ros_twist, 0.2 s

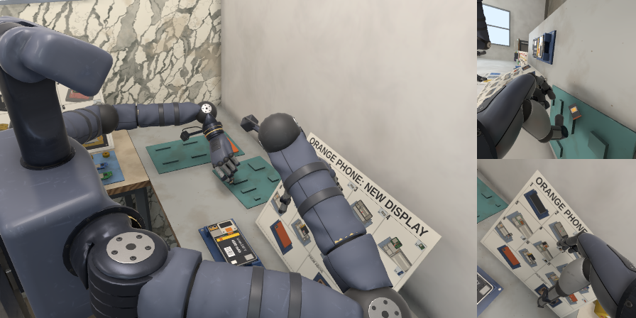R 476 -181 237, 0 0 -100, 100 0 0, 96, tips 15 -12 123, 21 106 124, 4 106 125, -13 107 122, -28 104 102. L 579 183 40, 42 -39 -82, 69 73 0, 18, tips 17 -23 106, 17 -69 107, 6 -43 74, -10 -40 66, -21 -39 60. Base. Camera -48 -591 749, 54 65 -54, 78 -63 2

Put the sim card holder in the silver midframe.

right_twist: {linear: {x: 0.000, y: 0.000, z: 0.000}, angular: {x: 0.00, y: 0.00, z: 0.00}}
right_gripper: {position: 0.096}
right_thumb: {thumb_x: 0.000, thumb_y: 0.000, thumb_z: 0.000}
right_index: {index_x: 0.000, index_y: 0.000, index_z: 0.000}
right_middle: {middle_x: 0.000, middle_y: 0.000, middle_z: 0.000}
right_ring: {ring_x: 0.000, ring_y: 0.000, ring_z: 0.000}
right_little: {little_x: 0.000, little_y: 0.000, little_z: 0.000}
left_twist: {linear: {x: 0.035, y: 0.039, z: -0.061}, angular: {x: -0.03, y: -0.04, z: -0.11}}
left_gripper: {position: 0.018}
left_thumb: {thumb_x: 0.000, thumb_y: 0.000, thumb_z: 0.000}
left_index: {index_x: 0.000, index_y: 0.000, index_z: 0.000}
left_middle: {middle_x: 0.000, middle_y: 0.000, middle_z: 0.000}
left_ring: {ring_x: 0.000, ring_y: 0.000, ring_z: 0.000}
left_little: {little_x: 0.000, little_y: 0.000, little_z: 0.000}
cmd_vel: {linear: {x: 0.000, y: 0.000}, angular: {z: 0.00}}
